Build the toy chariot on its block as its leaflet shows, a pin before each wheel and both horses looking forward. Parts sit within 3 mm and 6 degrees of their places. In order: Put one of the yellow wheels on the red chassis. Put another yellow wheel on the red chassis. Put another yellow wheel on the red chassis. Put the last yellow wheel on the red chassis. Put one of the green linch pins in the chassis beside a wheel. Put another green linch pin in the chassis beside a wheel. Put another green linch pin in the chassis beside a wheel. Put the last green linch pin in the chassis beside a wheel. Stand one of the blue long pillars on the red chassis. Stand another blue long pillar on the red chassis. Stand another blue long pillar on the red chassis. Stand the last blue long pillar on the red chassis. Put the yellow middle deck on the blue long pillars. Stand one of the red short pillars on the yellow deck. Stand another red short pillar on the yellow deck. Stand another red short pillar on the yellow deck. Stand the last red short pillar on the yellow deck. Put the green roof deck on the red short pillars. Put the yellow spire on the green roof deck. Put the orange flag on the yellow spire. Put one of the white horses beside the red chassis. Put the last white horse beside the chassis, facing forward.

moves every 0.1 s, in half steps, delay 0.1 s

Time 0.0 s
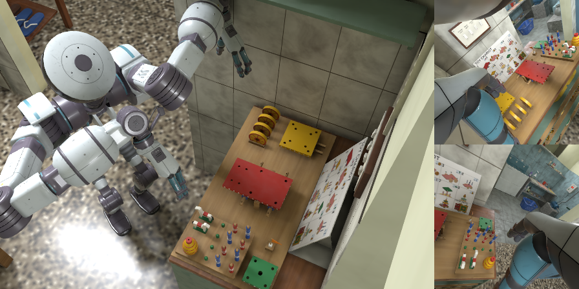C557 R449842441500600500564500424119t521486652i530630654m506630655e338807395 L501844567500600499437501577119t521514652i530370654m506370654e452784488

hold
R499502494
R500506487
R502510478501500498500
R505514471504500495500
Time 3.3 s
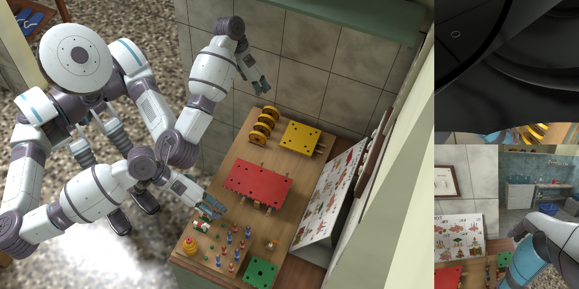C557 R480835423541587527563494423119t521486652i530630654m506630655e339829387 L520841538511597522436490576056t521481653i530404655m506404654e455835463

R500444500e505460506 L502444501e489444504
R500454500e504462505 L500454500e489452504
R499454502e501462506 L498456499e489454504
R500456500e499460507 L500456500e489452507
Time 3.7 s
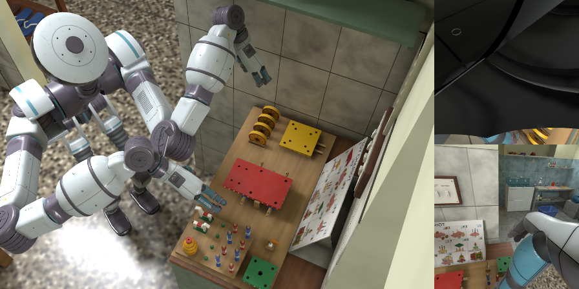C557 R480822423542587526563493423119t521486652i530630654m506630655e340820388 L520829539512597522436491576056t521481653i530404655m506404654e452821464

R499454502e499458507 L499454502e489450507
R499450502e498456509 L499452502e487446507
R499444502e498452509 L499448502e484442508
R500454500e497456510 L499454502e485448506
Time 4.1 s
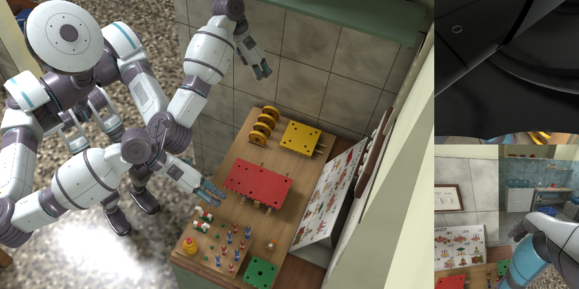C557 R480813423542587526563493423119t521486652i530630654m506630655e339813389 L520821539512597522436491576056t521481653i530404655m506404654e450813465

R499460502498500499500e495460509 L499458502498500499500e485454506
R499458502e494458511 L500458500e484452508
R499456502e493454512 L500452500e480446510
R498492506e497494500 L500500500500500500500
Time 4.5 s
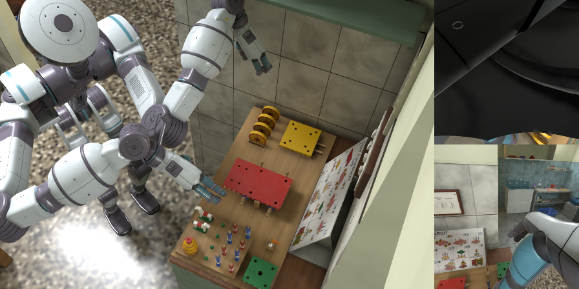C557 R481813422540587528563496423119t521486652i530630654m506630655e339809390 L520816539511597521436491576056t521481653i530404655m506404654e447805466

Re495472504
hold
hold
hold
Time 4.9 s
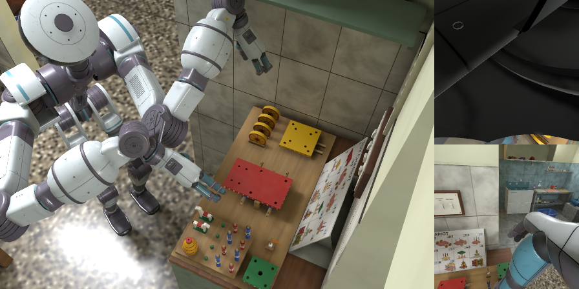C557 R480807424542587526563492423119t521486652i530630654m506630654e339806391 L520816539511597521435491576056t521481653i530404655m506404654e448805466

L502524494e517544501
L502550491e527586501
L500578490e516608495
L500588487e499600494
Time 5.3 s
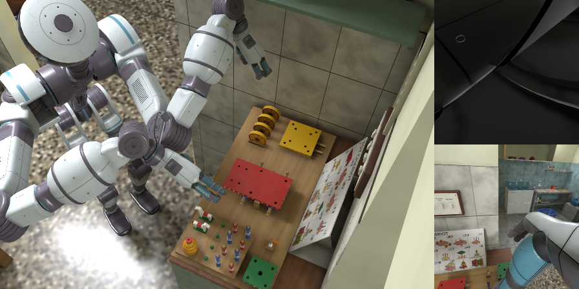C557 R480807423542587526563492423119t521486652i530630654m506630654e339806391 L520822538511597521435491576056t521481653i530404655m506404654e450814466

L498594486e489598494
L498592486e484598498
L498594486e482602501
R500498500 L500594487e478602506
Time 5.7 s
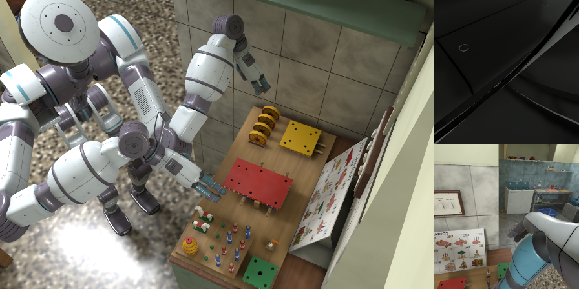C557 R480807424542587526563492423119t521486652i530630654m506630654e339806391 L520844535511597521435491576056t521481653i530404655m506404654e448839465

L499588489e478600508
L500572490e479586511
L498552493e484562511
L498528496e491534505
